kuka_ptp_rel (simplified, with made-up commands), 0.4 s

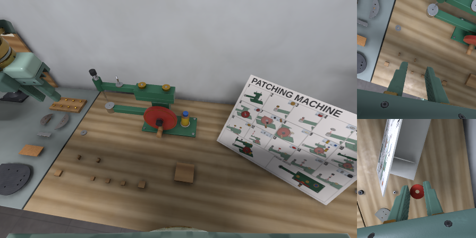R joints 65 74 -35 63 141 -142 -40, 415 -599 300, 4 24 -97, 99 -14 0, 25. L joints 103 73 -84 120 127 -112 83, 423 341 321, 20 -1 -98, 0 -100 1, 31. Torso joints 373. Base. Head 0 52. Camera 129 0 602, 61 0 -79, 0 -100 0

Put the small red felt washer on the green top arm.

R: PTP_REL {A1 19.06, A2 -4.78, A3 -17.66, A4 5.90, A5 8.20, A6 -2.11, A7 16.94}
R: GRIP(0.0)
L: PTP_REL {A1 -0.19, A2 0.07, A3 -0.02, A4 0.16, A5 -0.22, A6 0.18, A7 -0.01}
SET_torso({t1 0.8})
